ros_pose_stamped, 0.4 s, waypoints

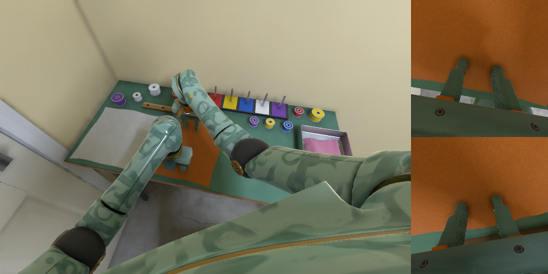R 536 -119 13, 0 -1 -100, 54 84 0, 34. L 388 -19 13, 0 0 -100, -53 -84 0, 34. Base. Head -20 57. Camera 119 -24 595, 51 -19 -84, -35 -94 0
right_pose: {position: {x: 0.5363, y: -0.1185, z: 0.0132}, orientation: {x: 0.283, y: 0.959, z: -0.003, w: 0.001}}
right_gripper: {position: 0.0341}
left_pose: {position: {x: 0.3880, y: -0.0193, z: 0.0131}, orientation: {x: 0.960, y: -0.278, z: 0.003, w: 0.001}}
left_gripper: {position: 0.0339}
base: {forward: 0.0000, left: 0.0000, turn_left: 0.000}
head: {pan: -0.353, tilt: 1.001}

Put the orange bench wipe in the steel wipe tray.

right_pose: {position: {x: 0.5354, y: -0.1190, z: 0.0096}, orientation: {x: 0.283, y: 0.959, z: -0.001, w: 0.001}}
right_gripper: {position: 0.0268}
left_pose: {position: {x: 0.3873, y: -0.0190, z: 0.0107}, orientation: {x: 0.960, y: -0.278, z: 0.002, w: 0.001}}
left_gripper: {position: 0.0266}
base: {forward: 0.0001, left: 0.0001, turn_left: 0.000}
head: {pan: -0.354, tilt: 1.001}
